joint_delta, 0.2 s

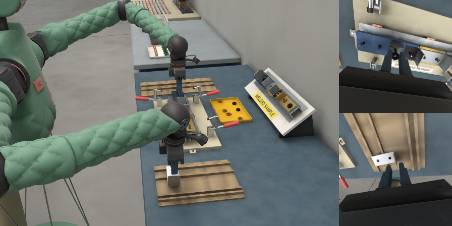R joints 106 80 -110 119 -78 76 38, 620 -441 93, 0 26 -97, -3 -97 -26, 19. L joints 105 42 -108 112 97 -78 67, 719 142 111, 1 0 -100, -1 -100 0, 17. Torso joints 622. Base. Camera 518 -1413 748, 9 90 -43, 99 -11 -4

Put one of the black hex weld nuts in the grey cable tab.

L499498500495501499502483 B500500500
